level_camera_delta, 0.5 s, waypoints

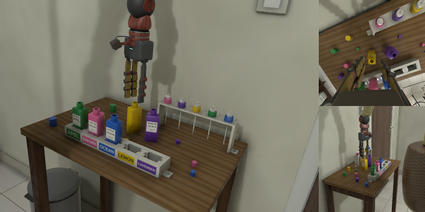R -53 291 805, 0 100 0, 63 0 -77, 46. Base. Camera 433, 3 38 93, 100 -9 0

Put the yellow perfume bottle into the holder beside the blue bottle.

R499550499500501500500 B500500500
